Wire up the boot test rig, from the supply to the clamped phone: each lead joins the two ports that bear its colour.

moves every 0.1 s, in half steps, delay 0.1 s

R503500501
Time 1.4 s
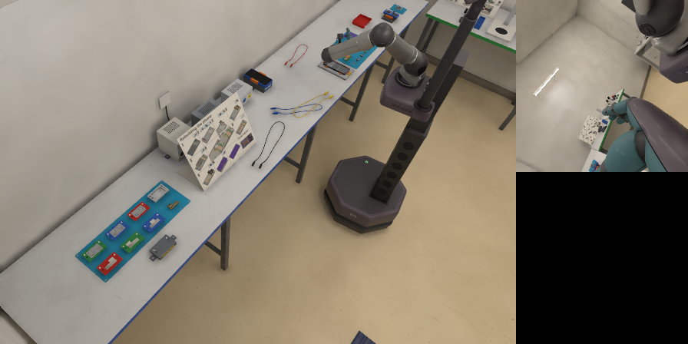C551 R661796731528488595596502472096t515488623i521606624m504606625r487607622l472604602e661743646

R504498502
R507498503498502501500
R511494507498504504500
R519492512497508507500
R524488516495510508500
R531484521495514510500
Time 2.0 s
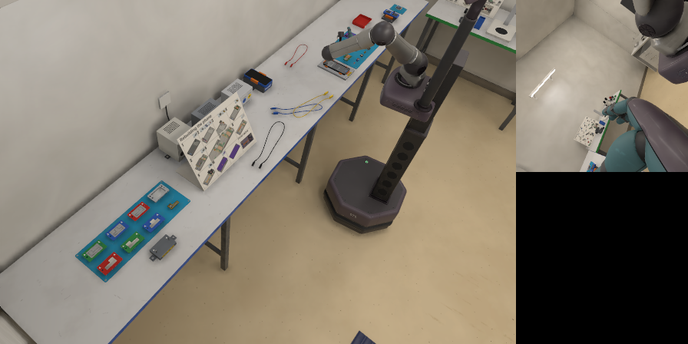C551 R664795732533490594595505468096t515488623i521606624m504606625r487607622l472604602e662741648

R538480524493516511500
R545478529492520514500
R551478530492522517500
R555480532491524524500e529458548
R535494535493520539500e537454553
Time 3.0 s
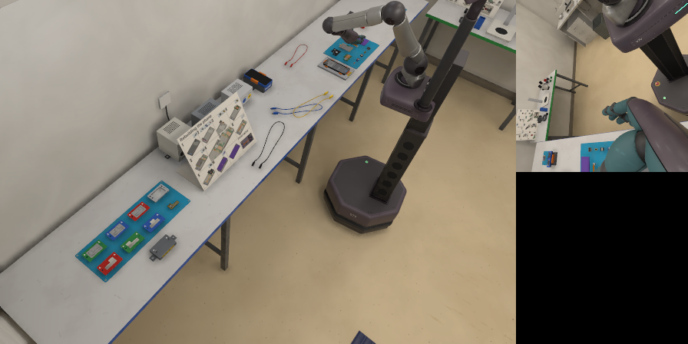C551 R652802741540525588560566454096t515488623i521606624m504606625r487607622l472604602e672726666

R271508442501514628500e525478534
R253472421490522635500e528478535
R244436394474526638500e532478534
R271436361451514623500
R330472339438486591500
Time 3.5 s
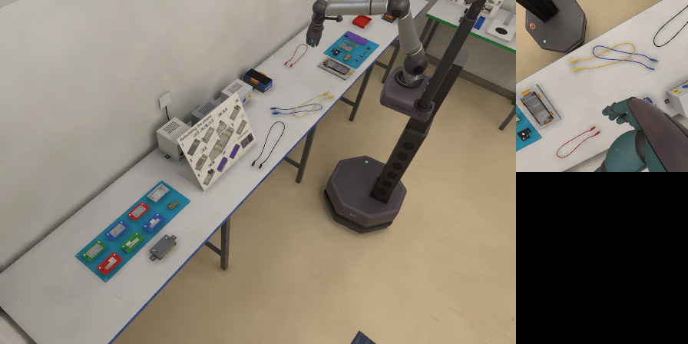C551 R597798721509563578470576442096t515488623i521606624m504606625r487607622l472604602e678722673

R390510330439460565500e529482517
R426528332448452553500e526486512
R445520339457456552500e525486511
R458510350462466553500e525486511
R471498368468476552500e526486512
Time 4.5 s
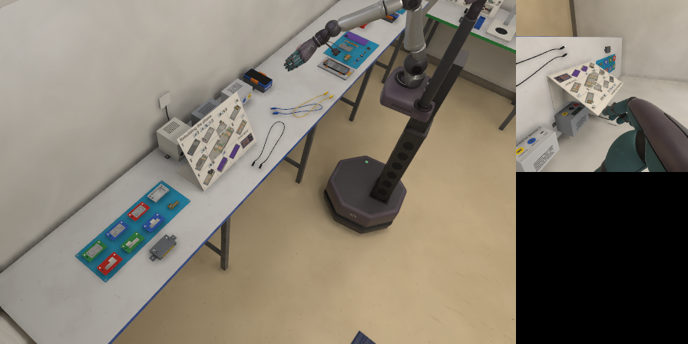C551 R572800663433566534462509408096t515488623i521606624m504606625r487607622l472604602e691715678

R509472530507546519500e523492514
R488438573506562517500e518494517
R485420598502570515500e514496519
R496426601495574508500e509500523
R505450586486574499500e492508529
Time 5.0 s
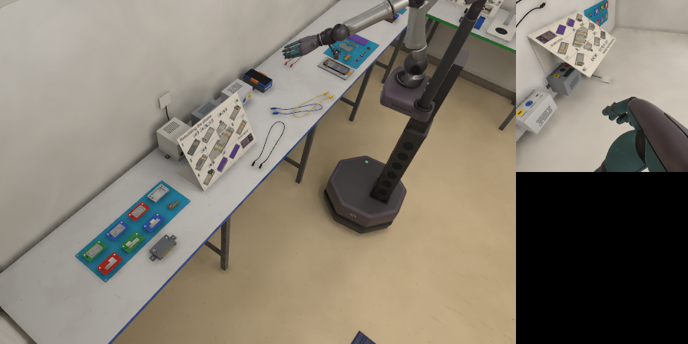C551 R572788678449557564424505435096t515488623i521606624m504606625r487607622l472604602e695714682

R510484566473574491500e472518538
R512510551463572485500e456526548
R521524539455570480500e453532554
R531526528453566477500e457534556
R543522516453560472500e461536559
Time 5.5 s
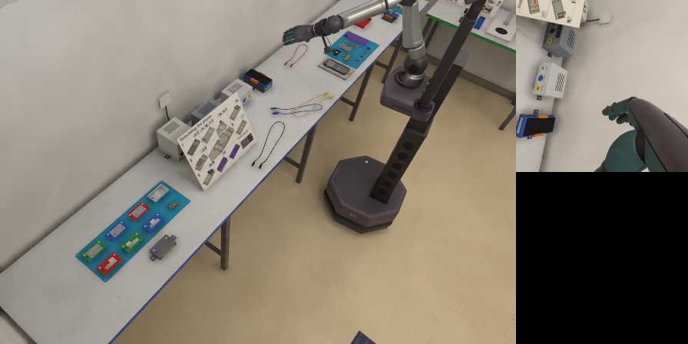C551 R577790690494579561401505484096t515488623i521606624m504606625r487607622l472604602e687719692

R550518509454556467500e465538558
R555512502453550465500e469540556
R557506498455544464500e475540555
R557496494455540464500e478538553
R557488494457534463500e480538552
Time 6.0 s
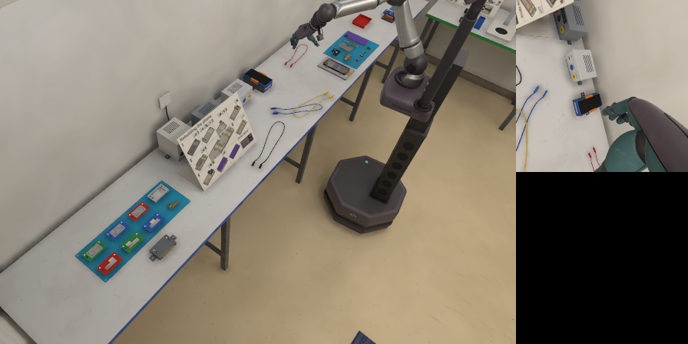C551 R590793688535591523407532516096t515488623i521606624m504606625r487607622l472604602e681728705

R551484495459530467500e481542554
R533490501462526476500e482546555
R510502508469522488500e483548553
R489514513478518499500e484548547
R482518516485516507500e485544542
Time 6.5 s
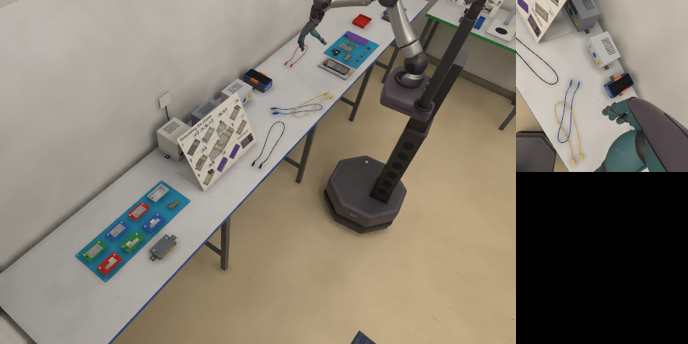C551 R596792687550586490417551522096t515488623i521606624m504606625r487607622l472604602e678737717

R479518515489516509500e489540535
R481514514491514508500e492534529
R486512511492512507500e493528523
R489508509494508506500e495522519
R494504509495506503500e497516514
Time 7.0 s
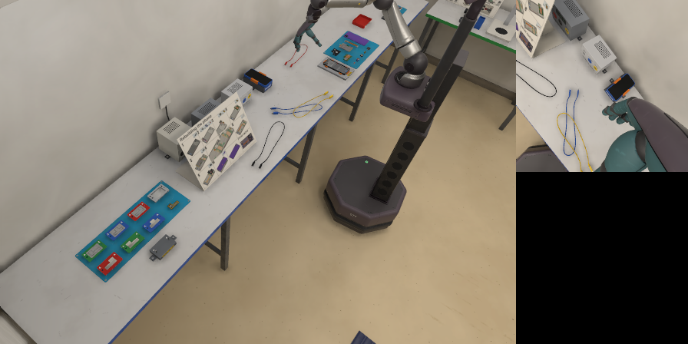C551 R591796690544587479417548527096t515488623i521606624m504606625r487607622l472604602e677744724

R498502504e497510507
R501500502498502501500
hold
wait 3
R505498501
hold
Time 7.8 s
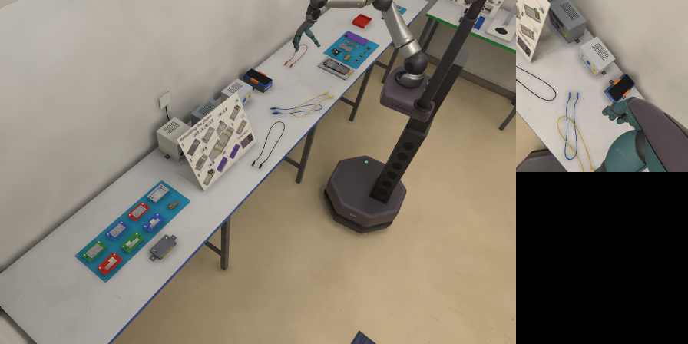C551 R590796690543587477417548528096t515488623i521606624m504606625r487607622l472604602e677745725

hold
hold
hold
B501503500
B502510499
B503517498
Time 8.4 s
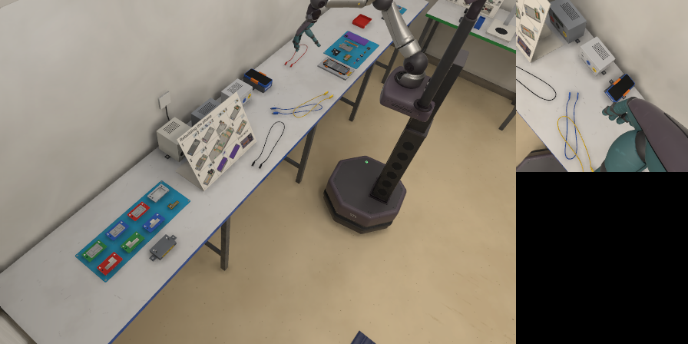C551 R590796690543587477417548528096t515488623i521606624m504606625r487607622l472604602e676745724

B505524497
B507530497
B508536496
B509542495
R503498498 B510547494
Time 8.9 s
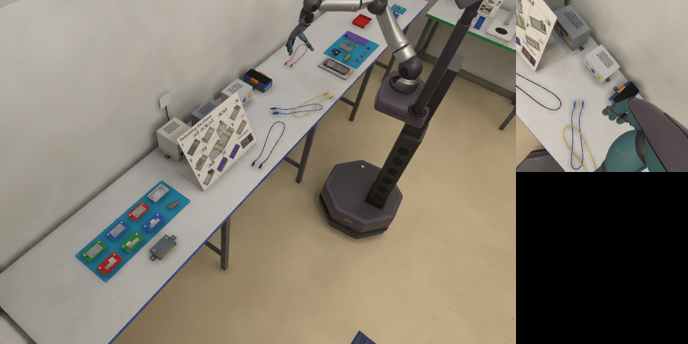C551 R577796676542587476417548529096t515488623i521606624m504606625r487607622l472604602e665745711

B511552494
B512556494
B513561493
B513564493
B514566493
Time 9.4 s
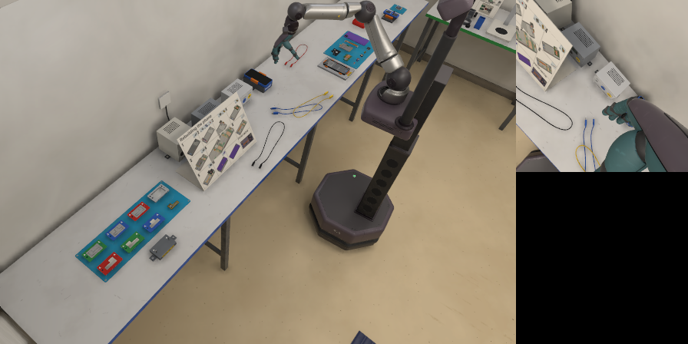C551 R558796658542587475418548531096t515488623i521606624m504606625r487607622l472604602e645745689

B514568492
B515570492
B515571492
B515570492
B515569492
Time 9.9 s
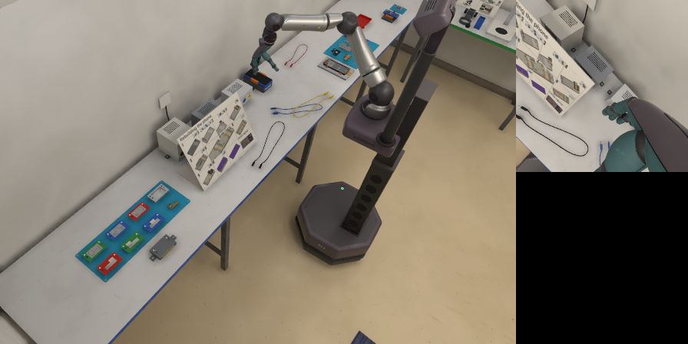C551 R532796633541587474419548533096t515488623i521606624m504606625r487607622l472604602e621745662

B515568492
B514567492
B514564493
B513561493
B512557494
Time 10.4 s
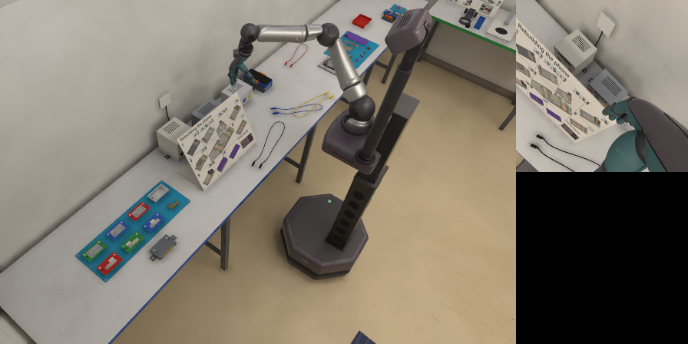C551 R507796611540587473420548536096t515488623i521606624m504606625r487607622l472604602e597745638

B511552494
B510547495
B509542495
B508536496
B506530496
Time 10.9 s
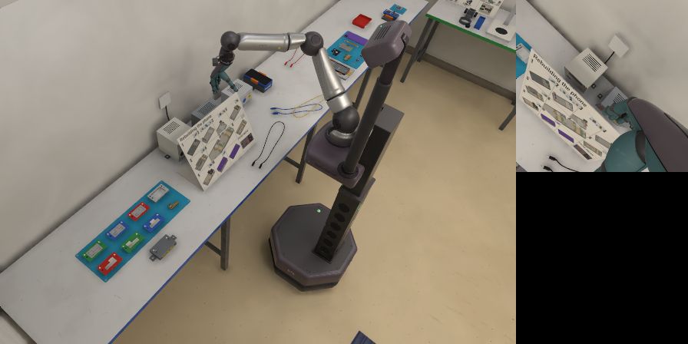C551 R490796597540587472421548537096t515488623i521606624m504606625r487607622l472604602e580745621

B505524497
B503517498
B502510499
hold
hold
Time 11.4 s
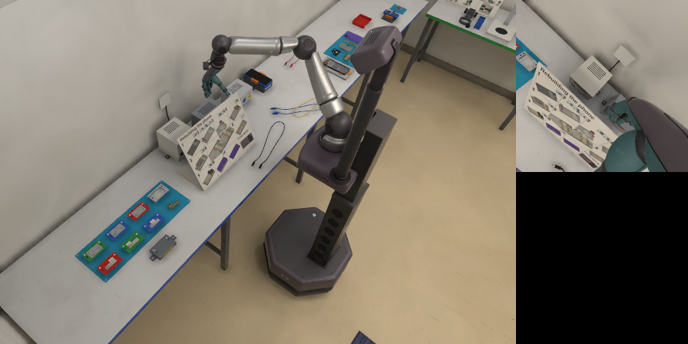C551 R484796592540587472421548538096t515488623i521606624m504606625r487607622l472604602e574745616

hold
hold
hold
hold
hold
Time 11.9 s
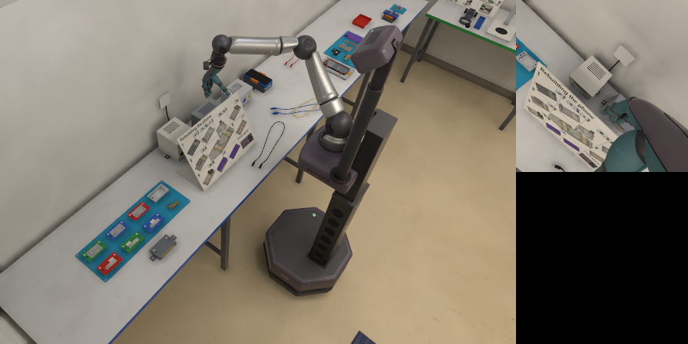C551 R484796592540587472421548538096t515488623i521606624m504606625r487607622l472604602e574745616

R503500501t500501500i500499500m500499500r500499500l500499500
R496514505t500512501i500488501m500488500r500488500l500491505
R488530507t500512501i500486501l500492504
R483542510t500514501i500487500m500488500r500489500
R480546510t500513500i500488500m500488500r500488500l501489503
R480548510t500513500i500488500m500488500r500488500l500487502
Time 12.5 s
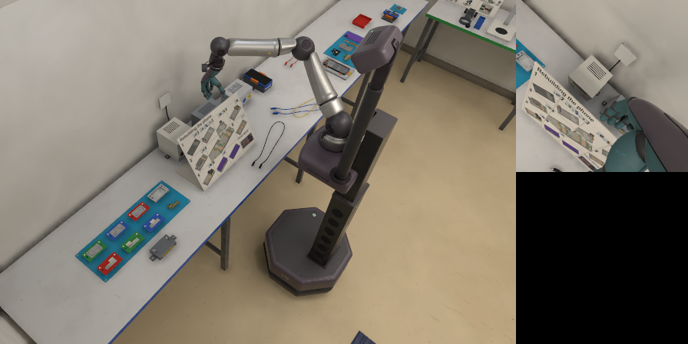C551 R481802593540587472421548538073t515503625i521589625m504592625r488593622l473593608e571749617

R480548510t500512500i500488500m500488500r500488500l500488501
R481550511t500511500i500488500m500488500r500488500
R483550510t500509500i500493500m500488500r500488500l500492499
R485550507t500508500i500495500m500495500r500495500l500498499
R488550507501502502500t500503500i500497500m500496500r500496500l500497500
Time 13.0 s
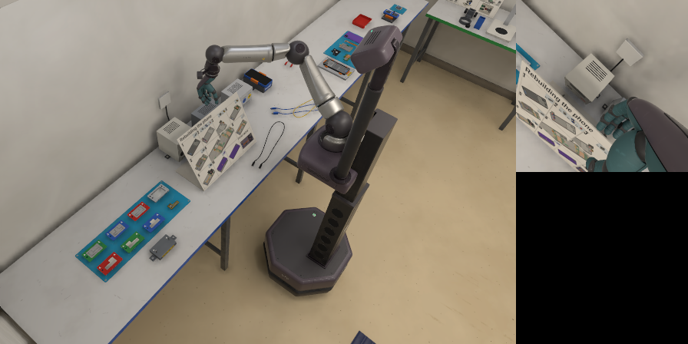C551 R476813596540587471421548538036t515521625i521572625m504572625r488573622l473575609e567755618

R491552505t500499500i500499500m500499500l500497500
R495554503t501509498i500494499m500495499
R499554498t500501500i500499500m500499500
R502554496t501511498i500494499m500497499
R508552493t499497500i500502500m500501500
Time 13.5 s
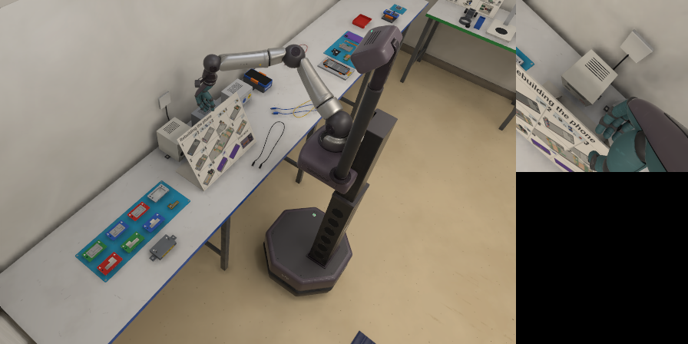C551 R474826596539588471421548538026t515527624i521567625m504569625r488570622l473572609e565761619

R510548494
R514542492t499494501
R514534492t500498501
R511518495
R506506499
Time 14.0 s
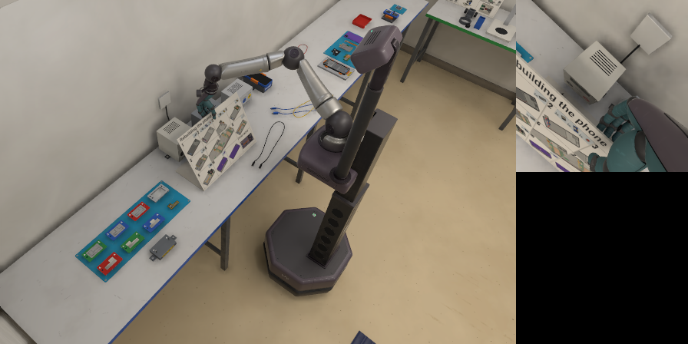C551 R476836594539588471421548538030t515524624i521569625m504569625r488570622l473572609e565763621

hold
Rt500506500i500496500m500496500r500495500l500495500
hold
Rt500505500m500496500r500494500l500495500
Rt500505500i500496500m500496500r500494500l500495500
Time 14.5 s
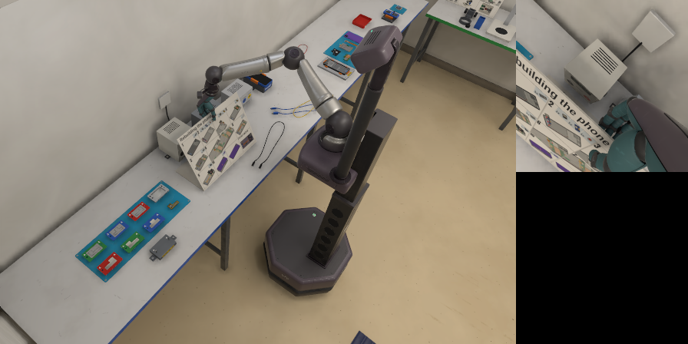C551 R476836594539588472421548539020t515530625i521565625m504565625r488564622l473566609e565763621

Rt500504500m500496500r500494500l500495500
Rt500505500i500496500m500496500r500494500l500495500
Rt500505500i500496500m500496500r500494500l500495500
Rt500505500i500496500m500496500r500494500l500495500
Rt500505500i500496500m500496500r500494500l500495500
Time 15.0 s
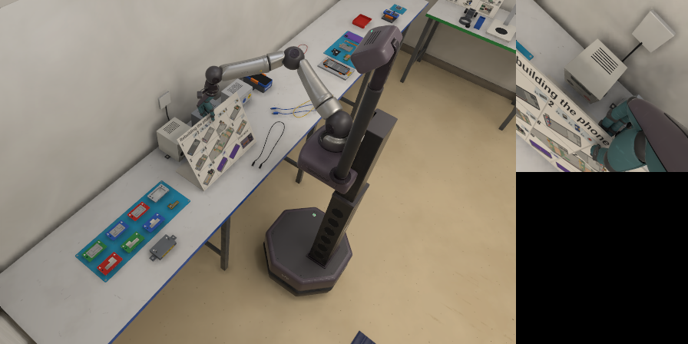C551 R476836594539588472421548539006t515538625i521559625m504558625r488554622l472558609e565763621

Rt500505500i500496500m500495500l500495500
Rt500505500i500501500m500495500l500496500
Rt500502500m500495500
Rt500508497i500495499m500499499r500498499
Rt502524489i499486496m500495497r501496498
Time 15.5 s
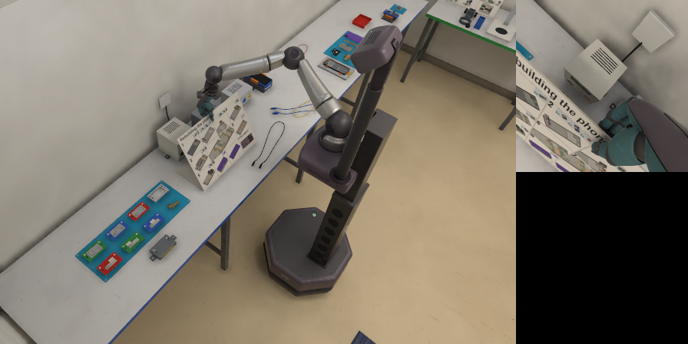C551 R476836594539588472421548538000t515541625i521558625m504554626r487552622l472553609e565763621

Rt505538478i499479491m501490494r501494497
Rt506540474i499478489m501488493r501493497
Ri501477489l500499500
Rt506539475
R504496500m500488494
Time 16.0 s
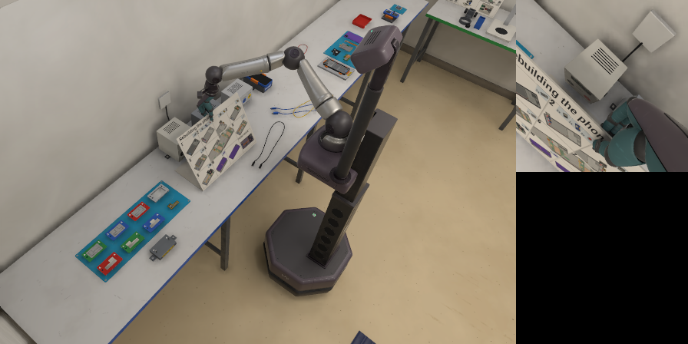C551 R476836594539588472421548538000t516544624i519556625m504554625r487551622l472552609e565763621

R505490497t504539476
R509480495
R514468492
R520460490
R524450485
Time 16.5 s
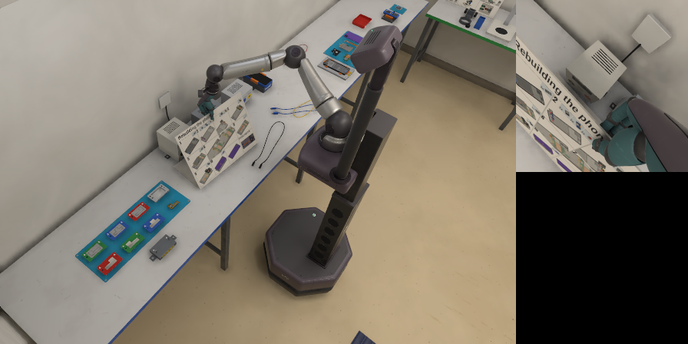C551 R478832593539588472421547539000t517544624i519557625m502553624r487549621l472552609e567761621

R527444483t503538476i500476488r501496498
R527436483
R527432483
R522432487
R517438490t501539476
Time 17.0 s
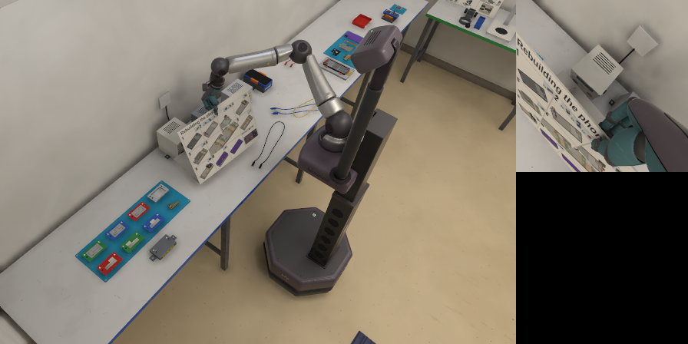C551 R484819589539588472421547539000t518544624i521557626m502552624r488548621l472552609e572753620

R510446494
R505454497
R504468500t500538476r500498499
hold
hold
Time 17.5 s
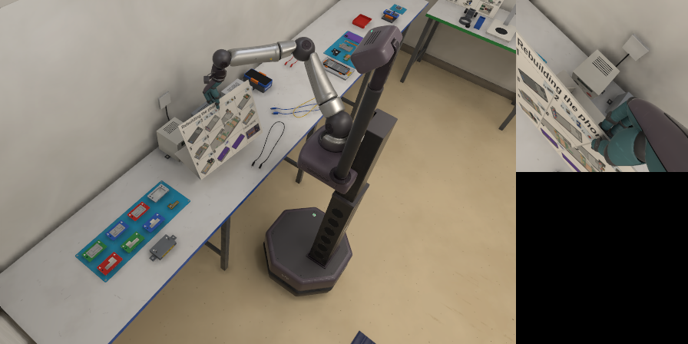C551 R485810589539588472421547539000t518544624i521557625m502552624r488549621l472552609e574749619

R503498501
hold
Rt499538475i499475487r500499500
B500503500
B500508500
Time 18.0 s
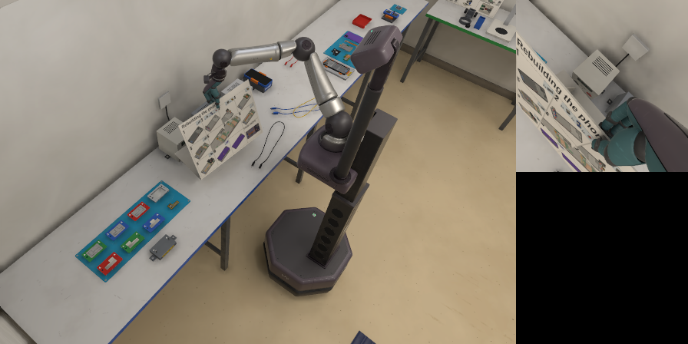C551 R484810588539588472421547539000t517544624i520557625m502552624r487549621l472552609e574749618

Rt499538476r501500500 B500514500
B500520500
B500526500
Rt498538476r500497499 B501532501
B501537501
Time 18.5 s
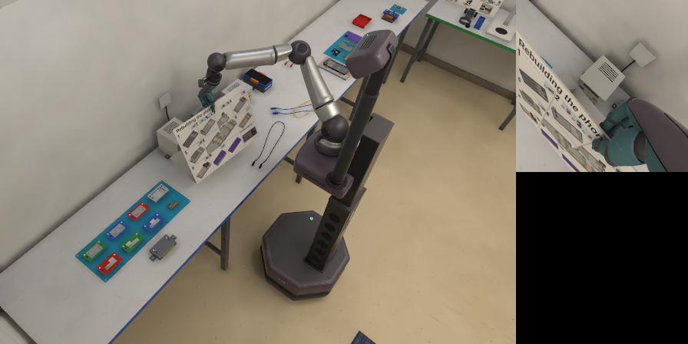C551 R478810579539588472421547538000t517544624i520557625m502553624r488549621l472552609e567749609

B501541500
Ri500474487m503489494r500501500 B500546500
B500550501
Rt497537476m501490494 B500555501
Rm499490495r500497499 B501558501
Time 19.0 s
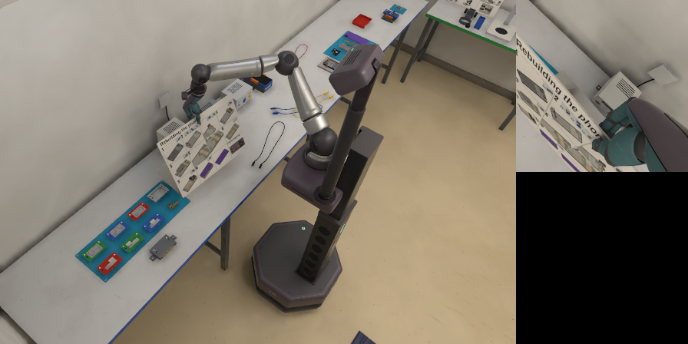C551 R460810555539588472421547538000t516544624i520557625m504554625r487551622l472552609e551749588

Rt497537477i499475487r501495498 B501562500
Rm501489494r501496498 B501565500
Rr500499499 B501567501
Rr500498499 B501569501
Rr501496498 B501571501
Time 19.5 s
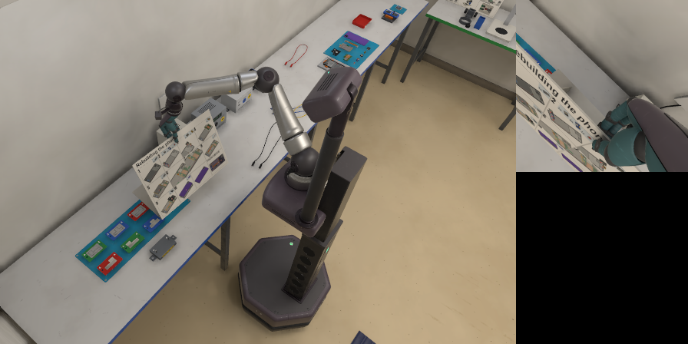C551 R441810528539588472421547538000t516544624i521556625m505554625r487551622l472552609e530749559

B501572501
B501573501
B501573501
B501573500
B501572501
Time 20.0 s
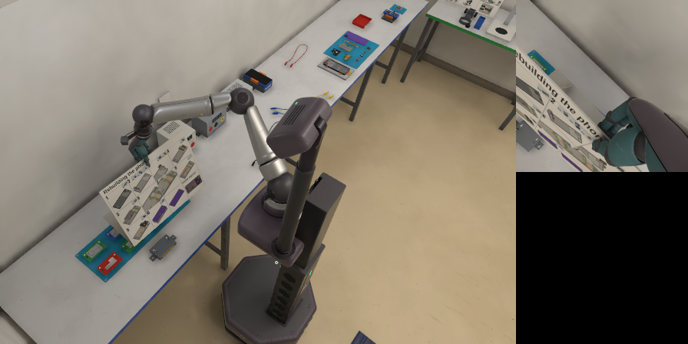C551 R417810495539588472421548538000t516544624i521556625m505554625r488550622l472552609e507749526

B501571501
B501569501
B501567500
B501564500
B501562501
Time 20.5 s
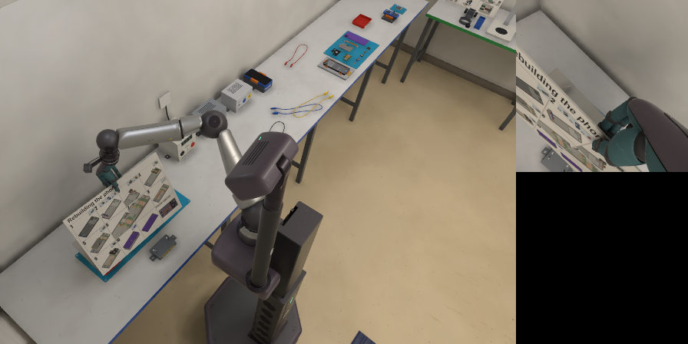C551 R396810465539588472421548538000t516544624i521556625m505554625r488550622l472552609e485749496

B501558501
B501555501
B500550500
B500546500
B501541500
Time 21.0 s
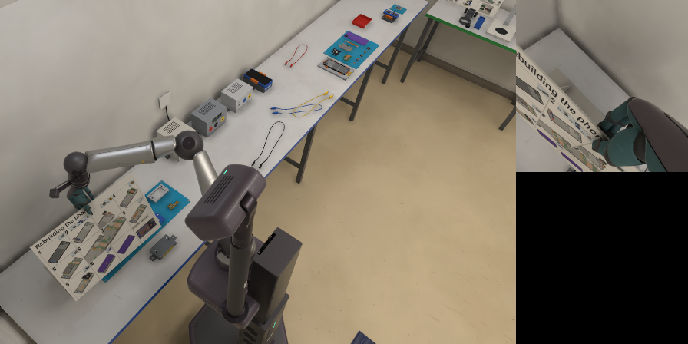C551 R379810441539588472420548538000t516544624i521556625m505554625r488550622l472552609e468749472

B501536501
Rt496538477 B500531501
B500525500
B500520500
B500514500
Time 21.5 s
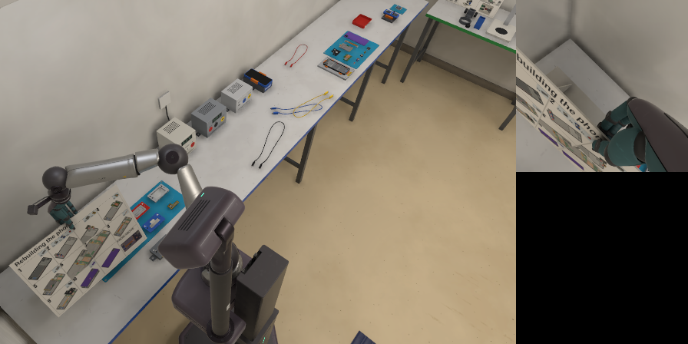C551 R369810427539588472420547537000t516543624i521556625m505553625r488550622l472552609e458749459

B500508500
hold
hold
hold
hold
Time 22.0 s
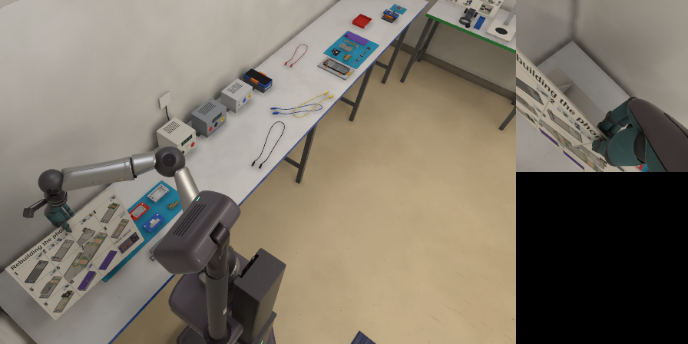C551 R368810426539588472420548537000t516543624i521556625m505553624r488550622l472552609e457749457

hold
hold
hold
R502496499500516500500
R502496499500532500500
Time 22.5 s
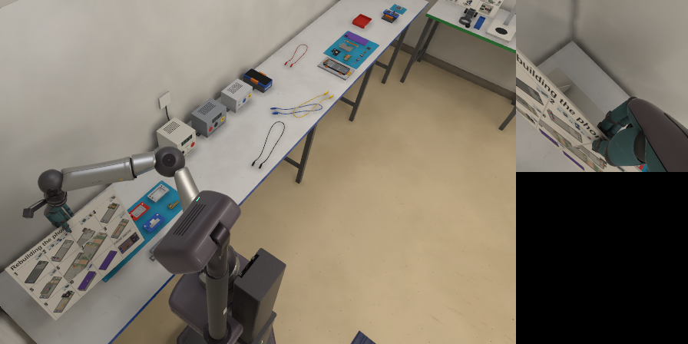C551 R368810426539588471421548539000t516543624i521556625m505553624r488550622l472552609e457749457

R501496497500542500500
R501496497500544500500
R501496495500544500500
R501498495500544500500
R501496495500544500500
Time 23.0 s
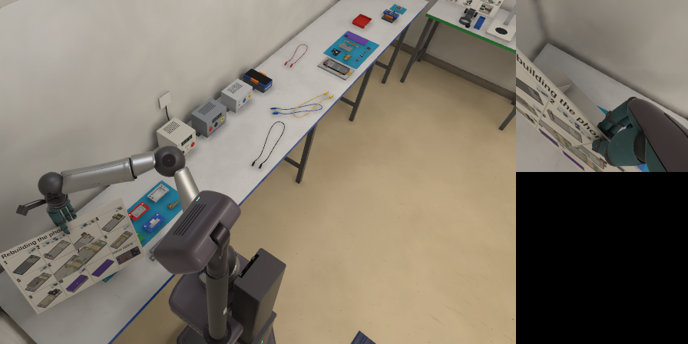C551 R367810424525588459441547566000t516543624i521556625m505553624r488550622l472552609e458745454

R500498496500544500500
R499496494500544500500
R499496494500544500500
R499496491500544500500
R498498489498544501500
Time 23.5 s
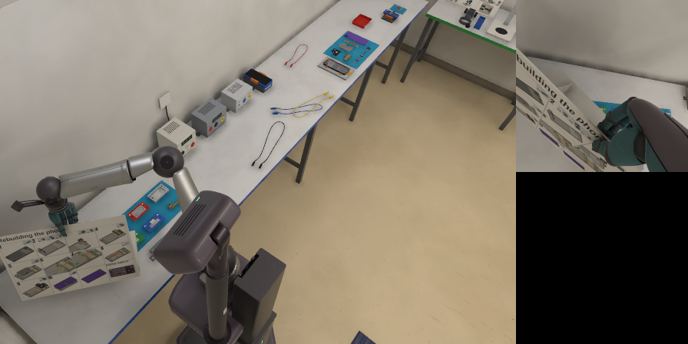C551 R366810423511588454465547581000t516543624i521556625m505553624r488550622l472552609e457742451

R498496489498544501500
R497496488500544500500
R496496486500544500500
R492498484500544500500
R490496480500544500500
